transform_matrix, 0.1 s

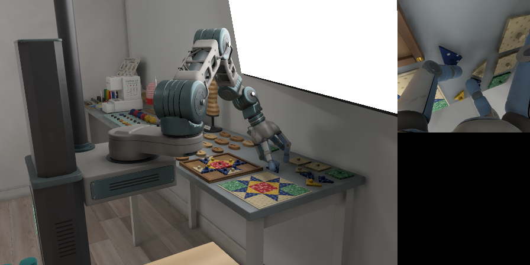R 601 -24 41, 33 -39 -86, 55 -66 51, 16, tips 0 -17 157, 124 0 138, 0 18 157, -124 0 138. Base. Camera -245 -963 465, 46 85 -24, 87 -48 -3
matrix: 0.770 0.549 0.325 0.601 0.638 -0.662 -0.394 -0.024 -0.001 0.511 -0.860 0.041; gripper: 0.016; thumb: 0.000 -0.017 0.157; index: 0.124 0.000 0.138; middle: 0.000 0.018 0.157; ring: -0.124 0.000 0.138
base: 0.000 0.000 0.000

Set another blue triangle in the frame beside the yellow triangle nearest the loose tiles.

matrix: 0.770 0.549 0.325 0.602 0.638 -0.662 -0.394 -0.012 -0.001 0.511 -0.860 0.044; gripper: 0.018; thumb: 0.000 -0.019 0.158; index: 0.123 0.000 0.139
